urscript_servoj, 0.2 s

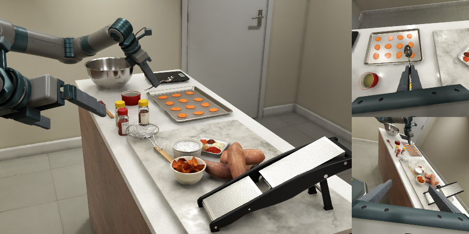R joints 67 30 -40 88 -79 83 -59, 677 -55 1234, 2 81 -58, 94 18 30, 128. L joints 10 67 5 113 44 -101 -116, 520 660 1078, 31 42 -85, 79 -62 -1, 6. Torso joints 817. Camera 1184 -676 1558, -36 85 -39, 92 40 0
servoj([1.1729, 0.5166, -0.7008, 1.5349, -1.3772, 1.4410, -1.0269]) # right
rq_move(0) # right
servoj([0.1802, 1.1778, 0.0857, 1.9809, 0.7630, -1.7687, -2.0264]) # left
rq_move(243) # left
set_torso([0.817])

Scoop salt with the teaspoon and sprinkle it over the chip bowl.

servoj([1.1722, 0.5166, -0.7007, 1.5363, -1.3771, 1.4404, -1.0266]) # right
servoj([0.4196, 1.1268, -0.1754, 2.0209, 0.7132, -1.8404, -1.9122]) # left
rq_move(255) # left
